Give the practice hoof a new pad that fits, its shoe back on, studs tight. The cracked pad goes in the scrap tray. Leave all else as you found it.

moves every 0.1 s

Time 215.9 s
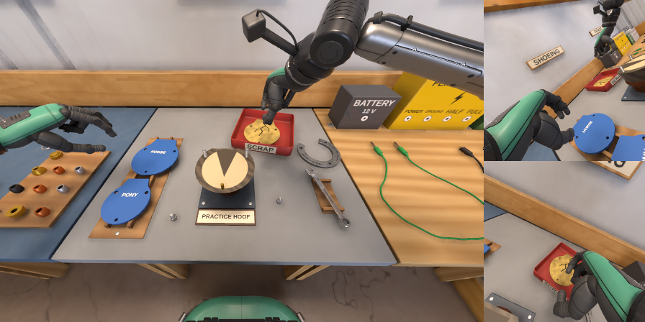C548 R511556339473596501502500600021t516522606i517572608m506543574r490540567l479539560e601526279 L418560322539582541455556431026t515474624i524433625m506433625r490460566l479461559e376554207 E500534

R454505509500502500500 L499485527484490498500
R454504509500502500500e459495523 L498493528483490498500
R454504509500502500500e457494520 L497500528483490497500
R453504509501502500500e456495517 L496502528483490497500
R453505509e454498515 L496504528484490498500
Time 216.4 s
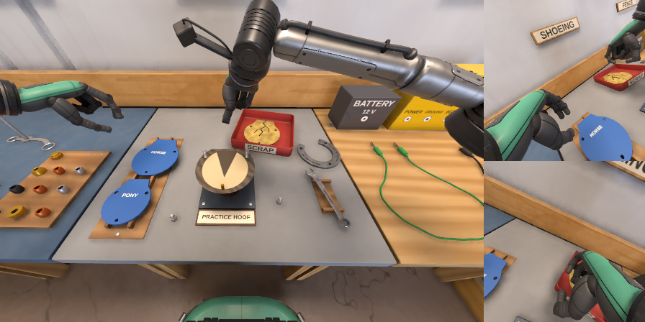C548 R489558343474596501505501600021t516522606i517572608m506543574r490540567l479539560e579525290 L417557334538589524469536412026t515474624i524433625m506433625r490460566l479461559e372536224 E500534

R453505509501502500500e454499512 L496504529484490498500
R454504509e453499509 L496504529483490498500
R455503509e455498505 L496504528483490498500
R461503507500501501500 L496504525485491499500
R469503505500502500500 L497503520489493499500
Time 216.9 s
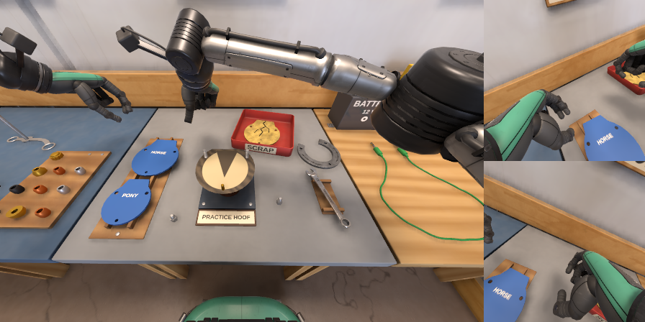C548 R464561348474597502507500600021t516522606i517572608m506543574r490540567l479539560e556524294 L415560349540592501488506401026t515474624i524433625m506433625r490460566l479461559e376521243 E500534

R482501503 L499501512494496499500
L500500504498498500500
R500499500501500501500
R501499499
hold
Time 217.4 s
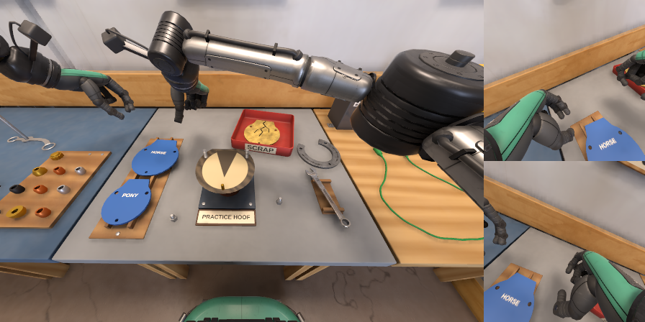C548 R459561349474596502508500600021t516522606i517572608m506543574r490540567l479539560e551525294 L414560352541591497491501400026t515474624i524433625m506433625r490460566l479461559e378518247 E500534

Li500499500
Lt499504501i499494501m500503498
Lt499515502i497482502m499516486
Lt499528501i495472501m499521470
Lt500531498i495469497m500518459
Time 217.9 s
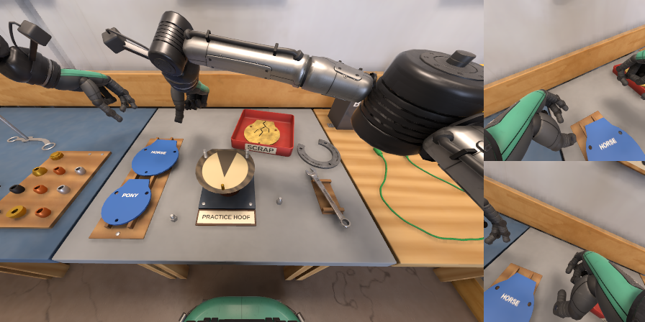C548 R459561349474596502508500600021t516522606i517572608m506543574r490540567l479539560e551525294 L414560352541591497491501400041t514488626i521415628m505449610r490460566l479461559e378518247 E500534

Lt501524497i494480496m501507466
Lm501502484
Lm501501494
L500499500i499499500m500500497
B499500500
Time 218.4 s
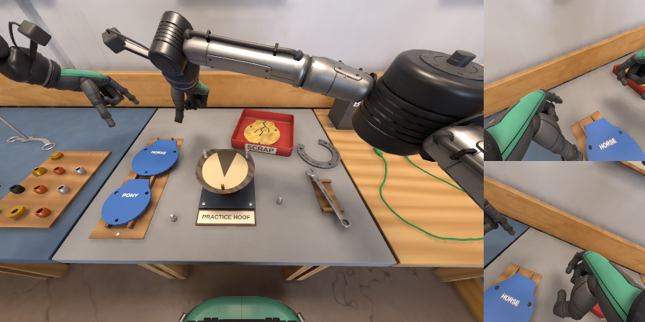C548 R459561349474596502508500600021t516522606i517572608m506543574r490540567l479539560e551525294 L414560352541591497491501400071t515512623i515395624m506457576r490460566l479461559e378518247 E500534

B491500500
B477500499
B464501498
L500495493 B461501498
B469501499
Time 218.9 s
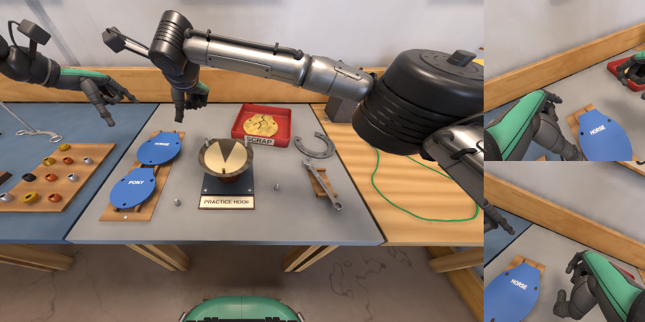C547 R459561349474596502508500600021t516522606i517572608m506543574r490540567l479539560e551525295 L414560352541591497491501400071t515512623i515394624m506456575r490460566l479461559e378518248 E500534

hold
hold
hold
hold
hold
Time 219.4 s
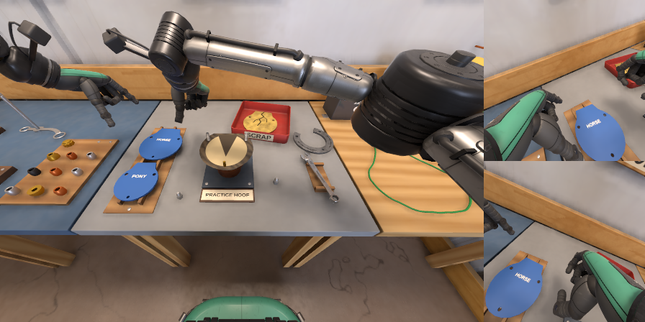C548 R459562348474597502508500600021t516522606i517572608m506543574r490540567l479539560e551524293 L414561352541591497491500400071t515512623i515394624m506456575r490460566l479461559e378518246 E500534

hold
hold
hold
hold
hold
